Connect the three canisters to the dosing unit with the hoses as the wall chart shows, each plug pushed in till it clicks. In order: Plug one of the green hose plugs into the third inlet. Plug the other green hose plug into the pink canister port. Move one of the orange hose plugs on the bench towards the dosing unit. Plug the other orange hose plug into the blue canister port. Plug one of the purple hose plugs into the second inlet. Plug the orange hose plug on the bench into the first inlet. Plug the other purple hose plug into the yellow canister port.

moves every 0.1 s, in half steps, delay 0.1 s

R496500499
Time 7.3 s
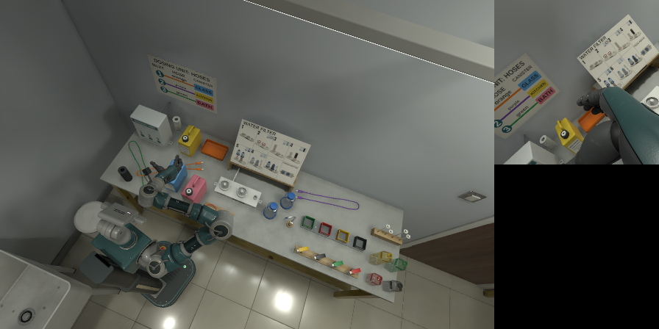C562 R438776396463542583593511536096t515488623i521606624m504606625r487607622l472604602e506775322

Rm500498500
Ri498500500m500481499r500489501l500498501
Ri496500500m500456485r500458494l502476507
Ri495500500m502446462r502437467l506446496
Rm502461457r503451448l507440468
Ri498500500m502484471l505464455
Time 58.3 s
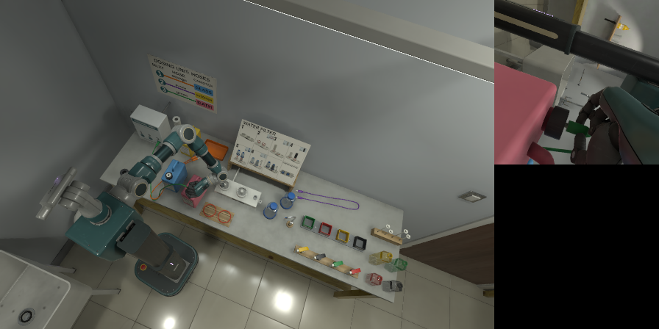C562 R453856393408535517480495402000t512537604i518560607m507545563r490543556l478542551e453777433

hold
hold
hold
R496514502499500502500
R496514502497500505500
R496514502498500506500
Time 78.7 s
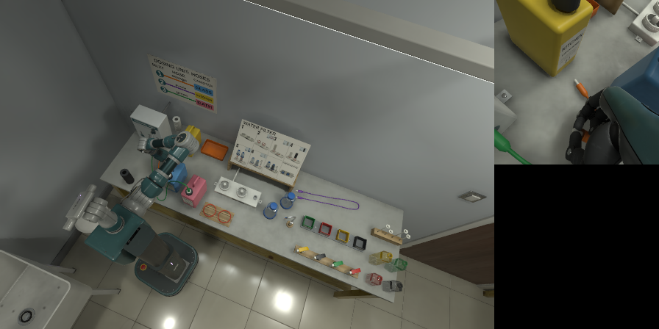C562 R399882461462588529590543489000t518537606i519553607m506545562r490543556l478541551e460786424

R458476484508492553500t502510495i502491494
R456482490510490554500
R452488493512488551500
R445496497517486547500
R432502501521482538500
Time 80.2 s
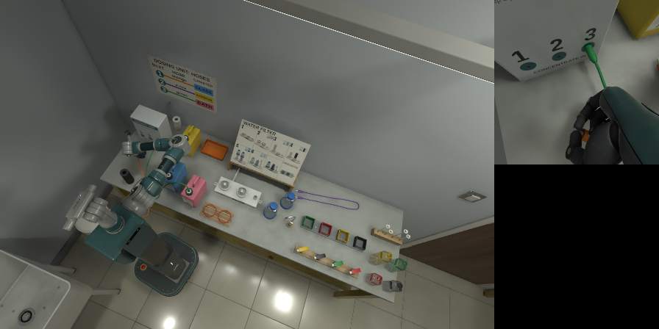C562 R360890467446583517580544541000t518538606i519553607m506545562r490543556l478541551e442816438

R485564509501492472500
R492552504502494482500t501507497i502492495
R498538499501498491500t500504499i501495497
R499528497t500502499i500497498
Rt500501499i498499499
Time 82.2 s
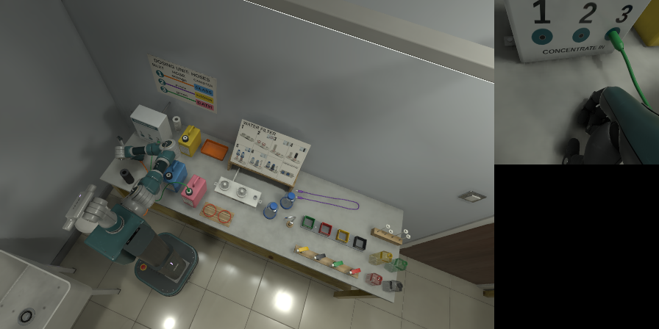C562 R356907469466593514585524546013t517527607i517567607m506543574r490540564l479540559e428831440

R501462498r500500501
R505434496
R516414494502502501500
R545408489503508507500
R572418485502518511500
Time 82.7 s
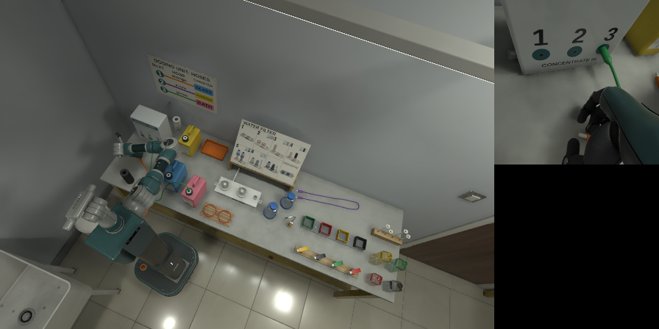C562 R357895469466593515585524546013t517527607i517567607m506544574r490540566l478539560e431826441

R596444482501528513500
R605472478501536513500
R604496477502542508500
R595508479500546500500e544458476
R583514483501548491500e520486487
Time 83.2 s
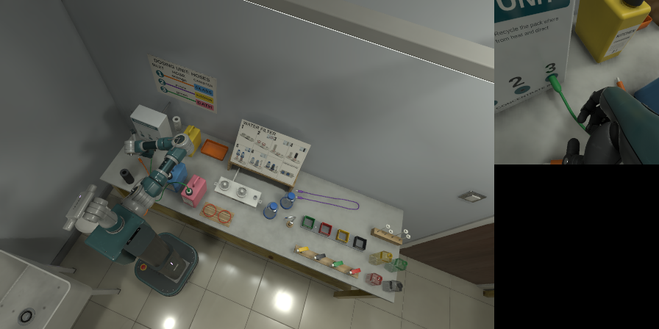C562 R383883464463588528593532520013t517527607i517567607m506544574r490540566l478539560e452804433

R572518485501550484500e504498498
R565524485501548477500
R559524486501546472500
R554526487503544471500
R551532488504542469500
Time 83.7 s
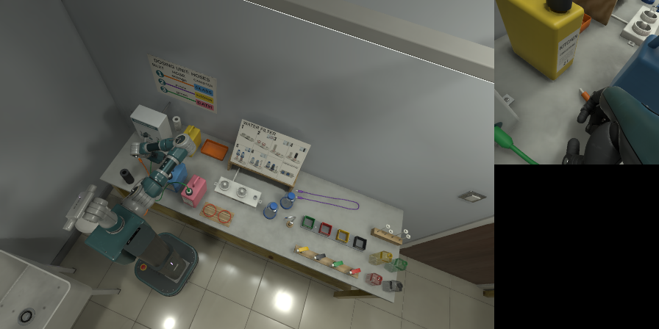C562 R402889461493592540597516479013t517527607i517567607m506544574r490540566l478539560e450807435

R543534490504536469500
R536534493503528473500
R523534494503520481500
R513530494503514488500
R505518496
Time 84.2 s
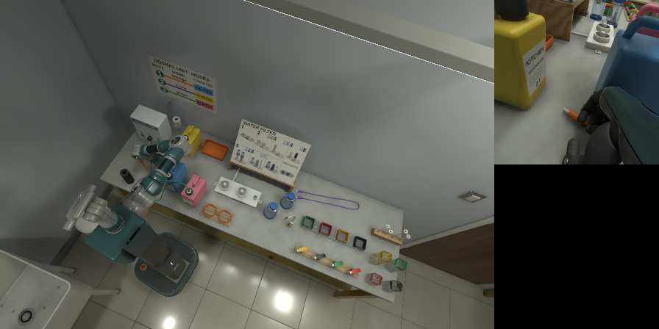C562 R412897460524589540589496455013t517527607i517567607m506544574r490540566l478539560e443817438

R502506497501502498500
hold
hold
R509496497497508501500
R519496496494518501500
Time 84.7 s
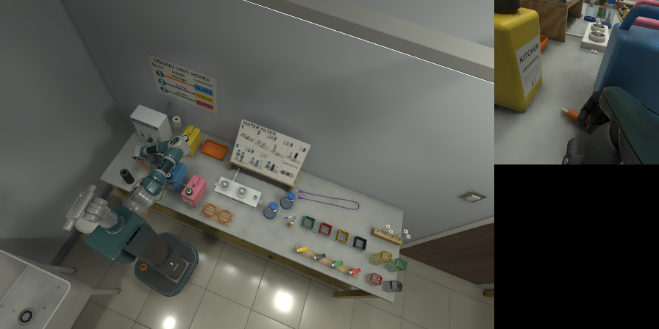C562 R412899460526588539588495453013t517527607i517567607m506544574r490540566l478539560e443817438

R532498495492530502500
R539504495487540501500
R538508496484546502500
R534516496485546505500i500502501
R527526496491534503500
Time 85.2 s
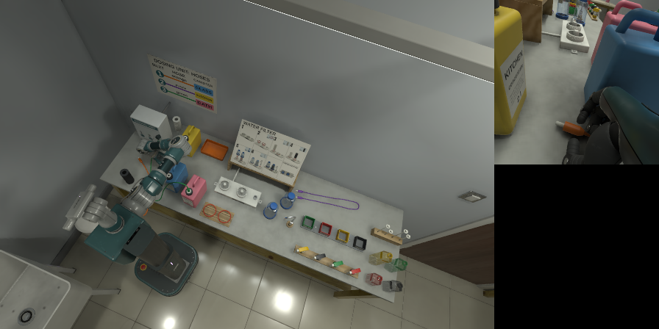C562 R420900459535592520569490428012t517527607i518565607m506544574r490540566l478539560e444815437

R519532496494518501500i499503501
R509530497
R504524498
R497514498504490501500
R489506498507480500500
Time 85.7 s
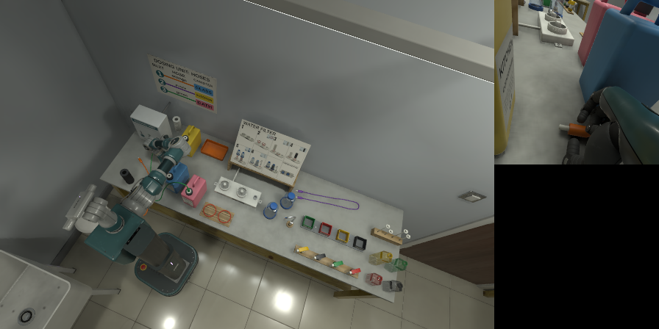C562 R423907458536592512560487421013t517527607i517568608m506544574r490540566l478539560e443818438

R481500500510470499500
R473500501513462499500
R469500504513460499500i500499500
R472500503513462499500
R480500501511470498500
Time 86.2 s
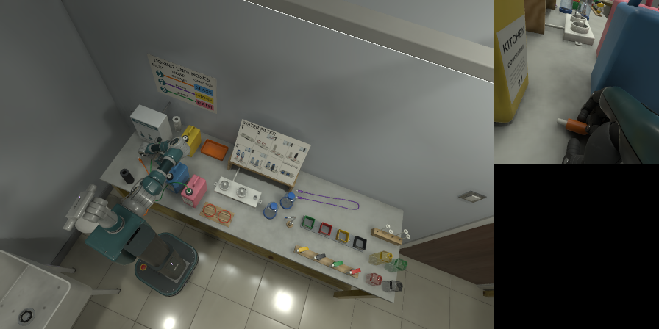C562 R418908460532590529578492438014t517527607i517568608m506544574r490540566l478539560e442820438

R486498500508478498500
R494498498504488501500
hold
hold
hold
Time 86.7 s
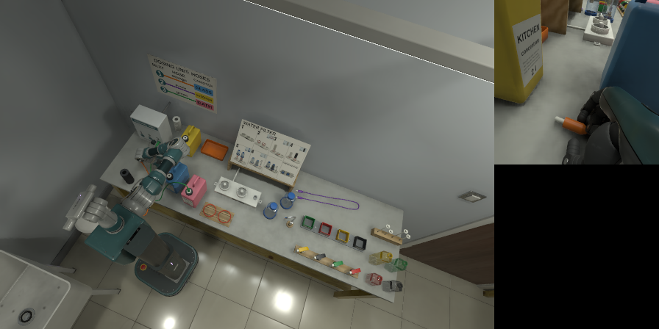C562 R415908461526588539588495452014t517527607i517568608m506544574r490540566l478539560e441821438

hold
R505502496501504498500
R507504493501508498500
R507504493
hold
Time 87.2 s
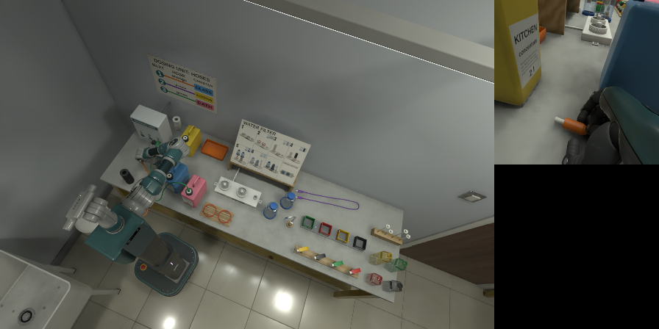C562 R415908460528588539586495450014t518527606i517568608m506544574r490540566l478539560e441821438

hold
Rt499500500
hold
hold
R501502496t499502500i500497499
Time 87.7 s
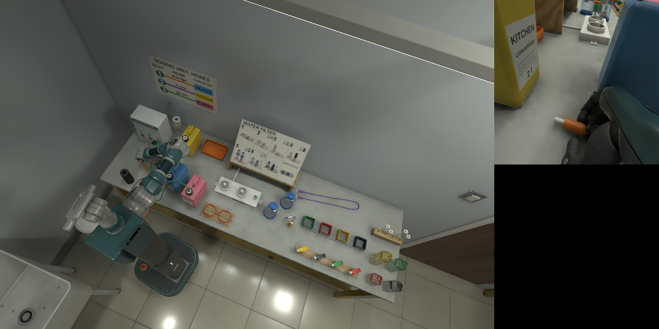C562 R416908460528588538586495449014t518527606i517568608m506544574r490540566l478539560e441821438

hold
Rt500510497i502490496m500500498r500500498l501501498
Rt501518492i503484491m500500497r500500497l501500497
Rt502522489i504480488m500500497r500500497l501500497
R501500498t502517492i503484492m500500497r500500497l501500497
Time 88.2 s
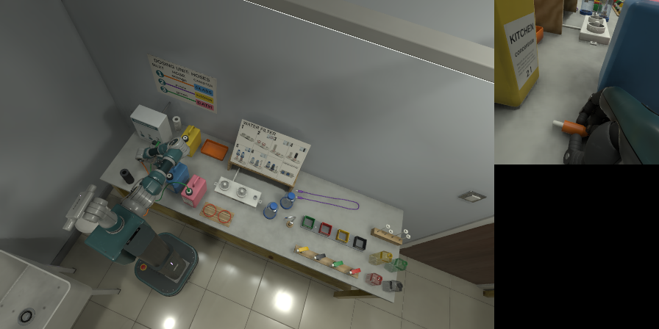C562 R416908460528588538586495449003t518534604i518560605m506544572r490540563l479539557e441821438

R501502498t501513494i502487494m500500497r500500497
Rt501509496i502490496m500500497r500500497l500500498
Rt501507497i502491497m500500497r500500497l500500498
Rt500505498i501494498m500500497l500500498
Rt500503499i500495499m500500497r500501497l500501498
